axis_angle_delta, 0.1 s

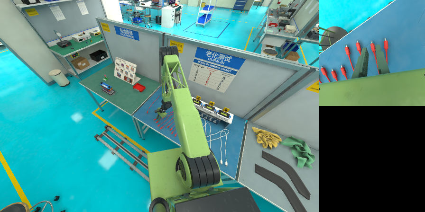R 621 99 47, -24 44 -86, 88 48 0, 21. Base. Head -10 52. Camera 14 182 1088, 61 -11 -79, -17 -99 0

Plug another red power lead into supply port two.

position: -0.2 0.4 -1.3; rotation: -0.01 0.04 1.00 0.5
base: 0.0 0.0 0.0
